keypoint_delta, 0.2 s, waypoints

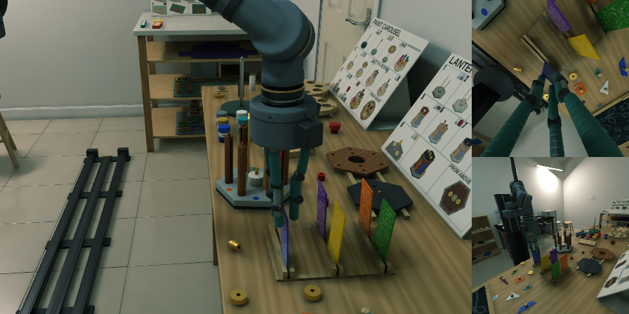R 80 425 669, 5 100 1, 99 -5 10, 22. Base. Camera 1360, 0 43 90, 100 0 0

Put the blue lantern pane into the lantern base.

R500498500522499502478501498 B500500500
